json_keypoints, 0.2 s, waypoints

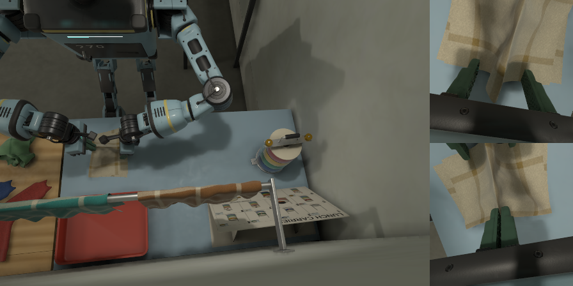R 441 -78 94, -1 25 -97, 100 2 0, 2. L 437 25 51, 1 -34 -94, -100 -4 1, 61. Base. Camera 832 252 1106, -35 13 -93, 9 99 10
{"right": {"points": [441.5, -107.5, 210.3, 429.4, -78.1, 94.0, 451.8, -77.6, 93.9]}, "left": {"points": [436.0, 66.0, 164.2, 396.3, 23.8, 51.5, 477.7, 26.9, 51.0]}, "base": [0.0, 0.0, 0.000]}

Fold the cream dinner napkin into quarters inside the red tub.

{"right": {"points": [441.4, -107.6, 210.2, 430.4, -78.1, 94.0, 450.8, -77.8, 93.9]}, "left": {"points": [438.3, 72.3, 155.2, 401.7, 17.1, 48.1, 478.1, 19.8, 47.9]}, "base": [0.1, 0.0, 0.000]}
